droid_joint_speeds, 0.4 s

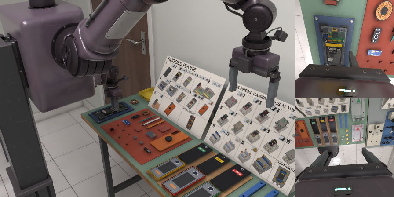R joints -11 133 3 103 -69 38 115, 425 -446 453, 0 0 -100, 0 -100 0, 110. L joints 2 2 27 84 -12 -87 -15, 427 390 48, 0 0 -100, 0 -100 0, 26. Torso joints 855. Base. Camera -194 -896 838, 48 74 -47, 82 -57 -6

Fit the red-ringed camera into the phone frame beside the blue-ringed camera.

[-0.01, 0.00, 0.00, 0.00, 0.00, 0.00, 0.00, 0.00, -0.58, -0.21, -0.36, 0.61, 0.10, 0.01, 0.25, 0.77, 0.000, 0.000, 0.000, 0.000]
